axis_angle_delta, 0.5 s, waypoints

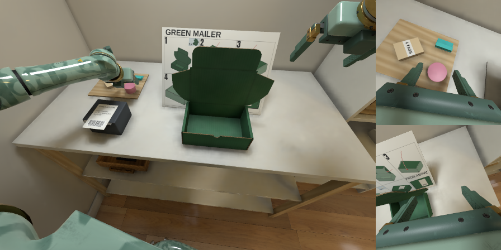R 621 -160 292, 50 6 -87, 13 -99 0, 110. L 646 476 62, 61 23 -76, 36 -93 0, 74. Base. Camera 178 25 475, 60 21 -77, 33 -94 0

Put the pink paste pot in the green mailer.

right position: 0.0 0.0 0.0
left position: 0.5 0.3 -2.4; rotation: 0.06 -0.99 0.16 0.1
base: 0.0 0.0 0.0
